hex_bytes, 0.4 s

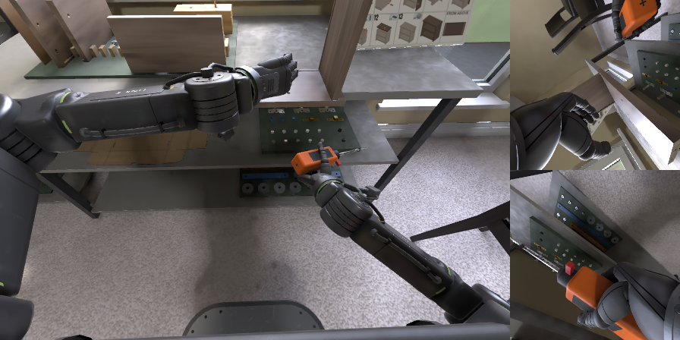R 153 411 376, -2 -25 97, -23 94 24, 25, tips 13 11 105, 17 55 106, 4 43 100, -11 41 96, -24 48 90. L 33 233 435, -3 21 98, -100 0 -3, 40, tips 13 -14 104, 18 -66 106, 3 -66 105, -10 -66 102, -23 -68 92. Base. Head -2 52. Camera 1060, 0 79 61, 100 0 0

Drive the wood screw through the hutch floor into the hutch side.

85D8F97E79246F14FBDF4800800800800800800800800800800800800800800800800800800800800800819800800800800800800800800800800800800800800800800800800800800
